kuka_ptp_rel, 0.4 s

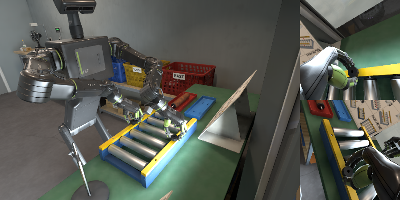R joints 89 28 -116 126 34 -54 77, 365 -1 93, -1 1 -100, 74 68 0, 27, tips 15 24 125, 24 65 126, 6 67 125, -10 40 66, -21 39 60. L joints 72 4 -84 65 35 -83 87, 608 2 94, 0 0 -100, -92 -39 0, 27, tips 15 -23 125, 24 -66 126, 7 -65 126, -10 -41 66, -22 -39 60. Torso joints 454. Base. Camera 916 -529 562, -57 70 -43, 79 61 -6

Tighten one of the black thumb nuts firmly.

R: PTP_REL {A1 0.00, A2 0.03, A3 0.00, A4 0.06, A5 -0.04, A6 -0.02, A7 0.02}
R: GRIP(9.9)
R: SET_thumb({thumb_x 1.6, thumb_y 13.6, thumb_z -2.9})
R: SET_index({index_x -1.2, index_y -4.6, index_z -1.3})
R: SET_middle({middle_x 0.0, middle_y -3.3, middle_z -1.1})
R: SET_ring({ring_x 0.0, ring_y -0.1, ring_z -1.9})
R: SET_little({little_x -0.2, little_y 0.0, little_z -2.0})
L: PTP_REL {A1 0.01, A2 -0.10, A3 -0.01, A4 -0.09, A5 -0.01, A6 0.00, A7 0.01}
L: GRIP(7.9)
L: SET_thumb({thumb_x 2.9, thumb_y -30.8, thumb_z -9.8})
L: SET_index({index_x -2.0, index_y 12.6, index_z -4.9})
L: SET_middle({middle_x -1.2, middle_y 12.5, middle_z -5.9})
L: SET_ring({ring_x 0.0, ring_y 0.1, ring_z -3.1})
L: SET_little({little_x 0.8, little_y -0.1, little_z -2.9})
